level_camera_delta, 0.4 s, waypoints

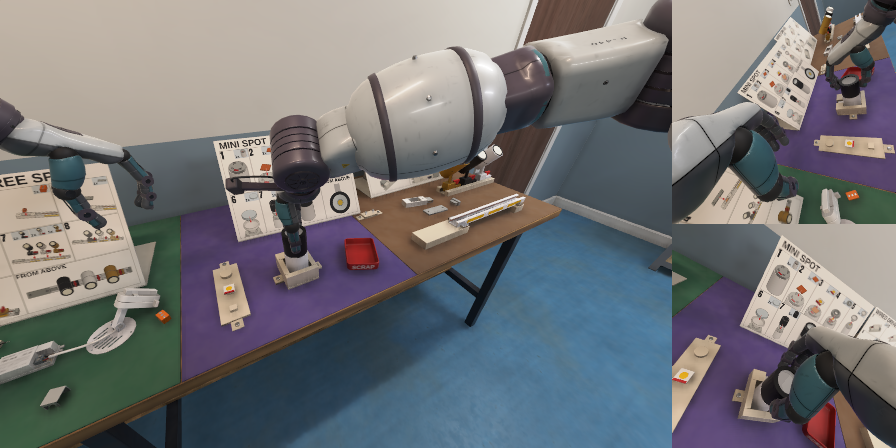R -97 336 454, 1 100 0, -22 0 98, 52, tips 22 21 153, 34 93 155, 9 94 155. L -405 231 396, 0 100 -1, -41 -1 -91, 58, tips 21 -19 153, 33 -97 154, 9 -98 154. Base. Camera 1259, 0 56 83, 100 0 0

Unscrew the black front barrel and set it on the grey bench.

R499499499501586499508t500496500i499503500m500504500 L500500500500500500501t499501500i500499501m500500500 B500500500
